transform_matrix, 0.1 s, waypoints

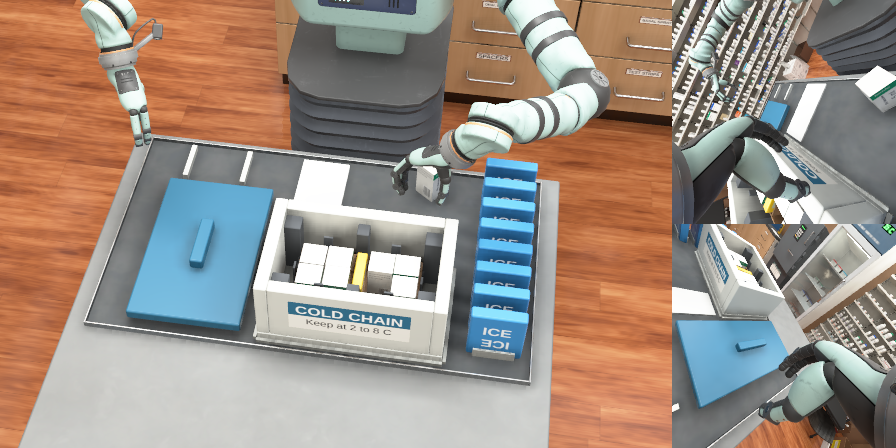R 454 -346 203, 0 0 -100, 90 43 0, 48, tips 13 9 104, 18 69 105, 3 69 105. L 505 151 175, 19 -5 -98, 30 95 1, 52, tips 12 -7 105, 18 -72 105, 3 -72 105. Base. Camera 1768 199 1579, -64 -10 -76, -15 99 0
right matrix: -0.428 0.904 0.001 0.454 0.904 0.428 0.000 -0.346 -0.001 0.001 -1.000 0.203; gripper: 0.048; thumb: 0.013 0.009 0.104; index: 0.018 0.069 0.105; middle: 0.003 0.069 0.105
left matrix: -0.934 0.304 0.188 0.505 0.300 0.953 -0.049 0.151 -0.194 0.011 -0.981 0.175; gripper: 0.052; thumb: 0.012 -0.007 0.105; index: 0.018 -0.072 0.105; middle: 0.003 -0.072 0.105
base: 0.000 0.000 0.000

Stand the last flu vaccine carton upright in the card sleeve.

right matrix: -0.437 0.900 0.001 0.453 0.900 0.437 -0.004 -0.346 -0.004 -0.001 -1.000 0.202; middle: 0.003 0.069 0.106
left matrix: -0.875 0.457 0.157 0.429 0.450 0.889 -0.084 0.155 -0.178 -0.003 -0.984 0.157; gripper: 0.053; index: 0.017 -0.072 0.105
